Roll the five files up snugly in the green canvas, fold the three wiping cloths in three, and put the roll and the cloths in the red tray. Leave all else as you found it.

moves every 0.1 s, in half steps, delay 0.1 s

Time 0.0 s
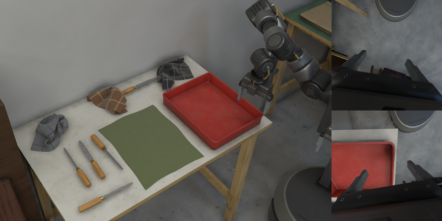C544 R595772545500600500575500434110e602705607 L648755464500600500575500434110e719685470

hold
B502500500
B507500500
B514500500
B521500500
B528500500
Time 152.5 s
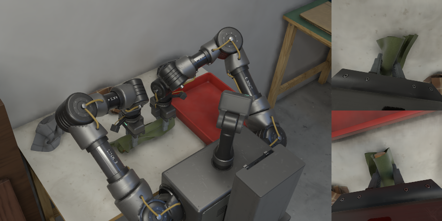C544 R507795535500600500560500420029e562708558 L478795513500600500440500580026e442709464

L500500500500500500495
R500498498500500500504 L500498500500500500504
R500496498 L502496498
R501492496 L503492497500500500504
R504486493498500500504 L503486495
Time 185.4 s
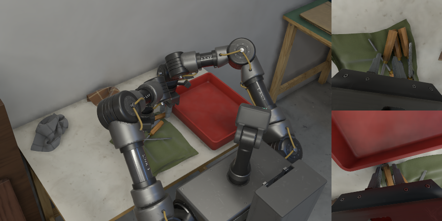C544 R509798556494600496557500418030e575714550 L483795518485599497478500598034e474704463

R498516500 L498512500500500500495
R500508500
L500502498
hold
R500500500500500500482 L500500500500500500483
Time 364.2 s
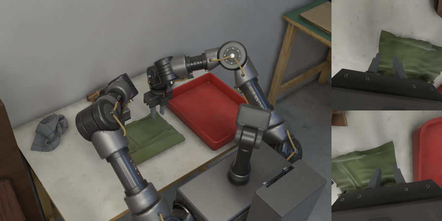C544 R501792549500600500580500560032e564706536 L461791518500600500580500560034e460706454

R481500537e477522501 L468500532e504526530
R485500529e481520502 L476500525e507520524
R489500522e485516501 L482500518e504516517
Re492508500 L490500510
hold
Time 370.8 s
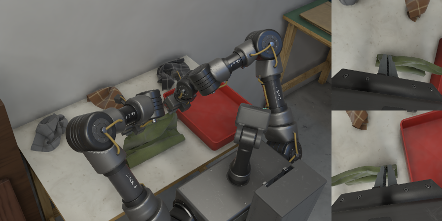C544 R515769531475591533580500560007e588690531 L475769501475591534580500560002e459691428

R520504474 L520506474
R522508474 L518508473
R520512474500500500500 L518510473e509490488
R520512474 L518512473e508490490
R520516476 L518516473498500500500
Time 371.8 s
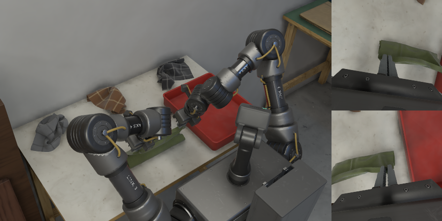C544 R524776519476592531580500560007e589688529 L484776489476592532580500560002e460689425

R511530486493500494500 L511528486493500494500
R511530486495500495500 L509530486493500494500
R509528488495500497500 L507528487495500495500
R508526492495500497500 L507526489495500497500
R508522494495500497500 L506520493495500497500
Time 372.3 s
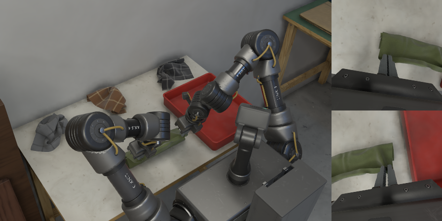C544 R527783516480594527580500560007e585691532 L486783486480594527580500560002e459691429

R505516497497500497500 L503516497
hold
hold
hold
hold
R500500500
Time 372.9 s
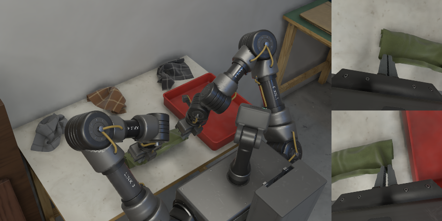C544 R528786515481595525580500560007e584693534 L487786484481595525580500560002e458693431

hold
R500502498 L502502498498500500500
R503504497498500498500 L503506497
R505508495497500497500 L503508495498500498500
R505510495497500497500 L504510493497500497500
R505512495497500497500 L504512493497500497500
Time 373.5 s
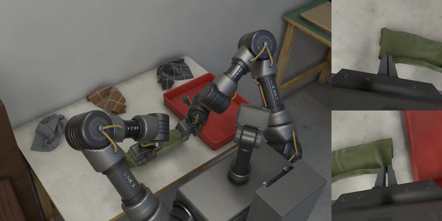C544 R529788514482596523580500560007e583693534 L487787484482595524580500560002e457693431

R506512493497500497500 L504512493495500497500
R508512494495500497500 L504510493495500497500
R507510495 L504510493497500497500
R505508497497500497500 L503508495497500497500
R503506497 L503506497
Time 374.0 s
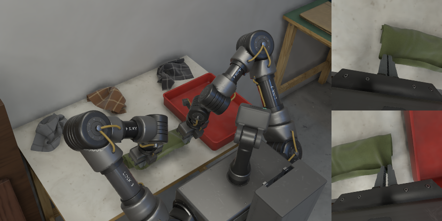C544 R530790513485597520580500560007e582695536 L488790482484597521580500560002e456695433

hold
hold
hold
hold
R502500498498500500500 L500500498
R503500497 L503502497498500498500
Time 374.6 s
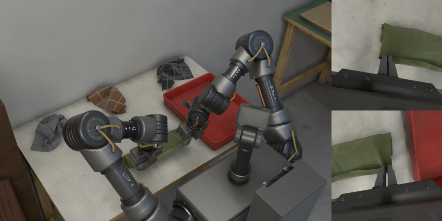C544 R530791512485597519580500560007e582696536 L489791482485597520580500560002e456695433

R505502495497500497500 L505502495497500497500
R506502493497500497500 L506502493497500497500
R506504493497500497500 L506504491497500497500e501498496
R506504493497500497500 L506504491497500497500
R504502493497500497500 L504502493497500497500
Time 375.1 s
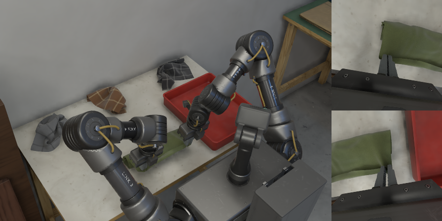C544 R531792511487598517580500560007e582696537 L490792480487598517580500560002e455696433

R503500495 L503500497497500497500
hold
hold
R500500500
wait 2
R500496500 L500496500502500502500
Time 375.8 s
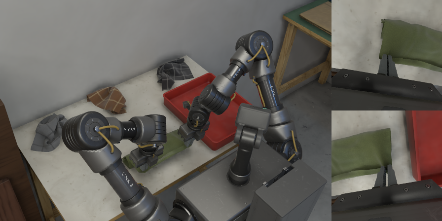C544 R532792510488598516580500560007e582696537 L490792480489598516580500560002e455696433

R500490500502500500500e507488489 L500492500503500503500
R498484502503500503500 L500484502505500503500
R498480502507500506500 L500480502505500503500
R495478503507500506500 L499478504505500505500
R495478505507500506500 L499478506505500505500
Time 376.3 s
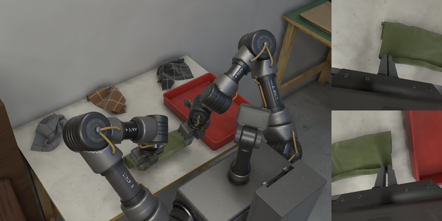C544 R531789511486597519580500560007e584694535 L490789480486597519580500560002e456694431

R495480505505500503500 L496478507507500506500
R495482505505500503500 L494482507
R495486503503500503500 L497486505503500503500
R497490503503500503509 L497490503503500503514
R501494504 L498494502
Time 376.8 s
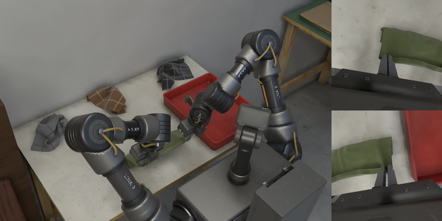C544 R530784512483596523580500560007e586691532 L489784481483596523580500560002e458692428

R505496505500500500525 L497498497500500500530
R507498506500500500500 L493498494
R507496506500502500513 L491496494500498500519
R507490506498506500500 L493490494500494498500
R505484505494512501506 L493484496499488494506
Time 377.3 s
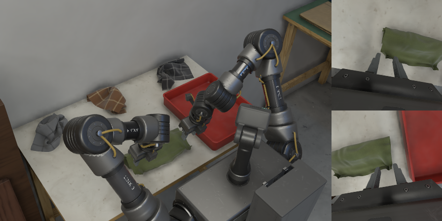C544 R531783513483596523580500560036e588691533 L488783481482596523579500561035e457691426

R504476509490522500500 L490476498496478489500
R502472511486530499505 L486472499495470487506e494498474
R501476513486534499500 L485476501497466487500
R501484513487536501505 L487484503496464489504
R499492512489538502500e507502506 L489492504498464489500
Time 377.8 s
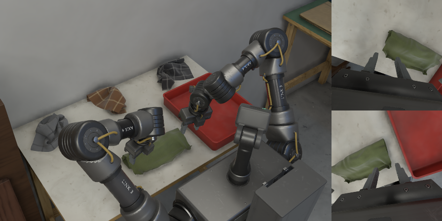C544 R532777516487598517592505540052e593691535 L485777480487598518563494577051e455691421

R497498514489538502504e501502506 L488498506498462489504
R495500513490538500500e498506508 L488500508498462489500
R495500511492538500503 L488500508498462491504
R495502513492538500500 L490500508500462492500
R497500514491538502504 L490500508500462492503
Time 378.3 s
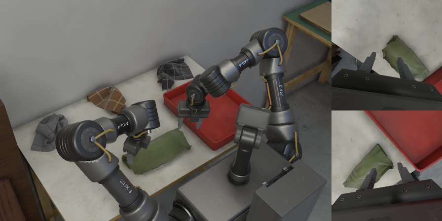C544 R531777519491599512599508506059e593693537 L482777482491599512534492594059e453693422

R495500513491538502500 L490500510498462491500
R493500513494538501503 L490500510497462493504
R493500513494538499500 L492500510499462494500e500500508
R493500513494538499504 L490500510499462494504
R493500511494538501500 L489500512497462493500
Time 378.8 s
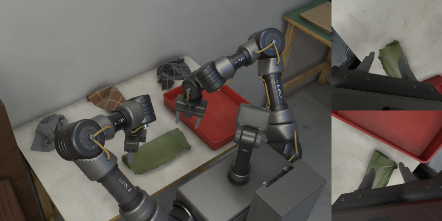C544 R530777522494599508597508476066e592695539 L480777484494599509504491600066e452694424

R491500512494538501505 L491502512497462495504
R489502512494538499500e491506502 L493502513497462495500
R488504510495538497504e485506501 L495504513497462495505
R486508507495538497500e483508502 L496508516497462495500
R484510507494538499504 L500512518495462495504
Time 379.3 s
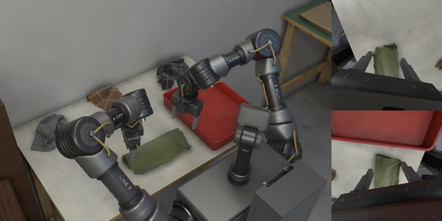C544 R527777525497600504581505442079e590697541 L477777488497600504466495594079e452696428

R483514504494536499500 L501512521495464495500
R483512504495532497500 L502510519497468495500
R487510501497524497500 L503510513498476498500
R491506502498516500500 L502506509498482498500
R496504501500510500500 L503504505
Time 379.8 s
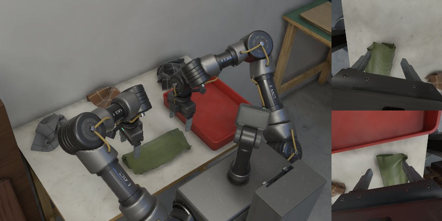C544 R523780526500600500562500422083e584700542 L478780492500600501442499581083e452699434

R498502502500504500505 L502500502500498500505
L500500500
R500498498
L500500500500500500497
hold
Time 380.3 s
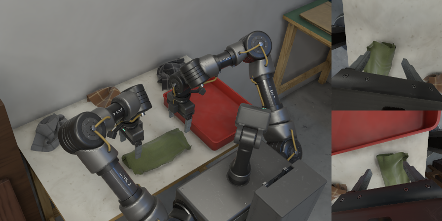C544 R523781526500600500560500420088e584701543 L478781492500600500440500580088e452699435

hold
R497508497 L500508502500500500505
R493518496 L499518504500500500490
R491530494 L501530504e495510511
R489540493 L501538504
R493546494 L501544504
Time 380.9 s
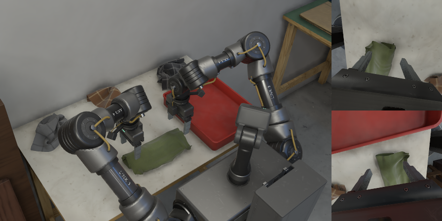C544 R522783526500600500560500420088e582702543 L478783493500600500440500580080e451701437

R497546497 L500548502
R498544500 L500546502
R500542500e488518510 L500542500
R500534500 L500534500500500500505
R500528498 L500528498
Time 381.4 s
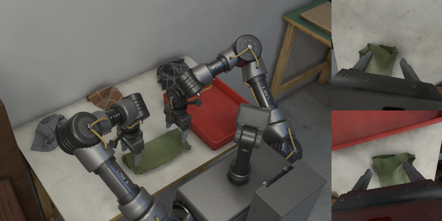C544 R521795525500600500560500420088e577708547 L478795494500600500440500580078e448707441

R500520500 L500520500
R500514500 L500514500500500500497
R500506500
hold
hold
